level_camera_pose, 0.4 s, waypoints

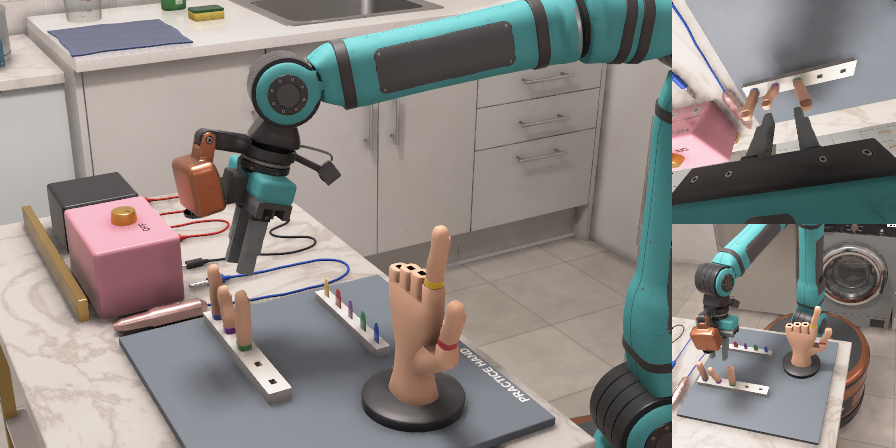R -126 537 1115, -27 95 -14, 46 -1 -89, 28. Camera 674, 0 40 92, 100 1 0
R468634529473595486546499411028

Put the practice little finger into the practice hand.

R462641533472595485546500411028
